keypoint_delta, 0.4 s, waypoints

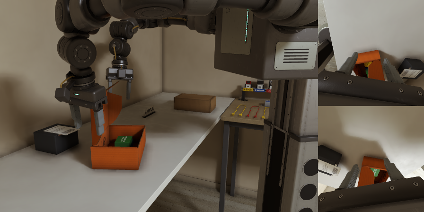R -171 216 1067, -1 97 -23, 93 10 36, 66. L -191 215 653, 1 97 23, -89 -9 45, 66. Base. Camera 1191, 0 23 97, 100 0 0

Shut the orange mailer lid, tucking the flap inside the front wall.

R471498476494508532506492469 L474498525491507469509492531 B500500500
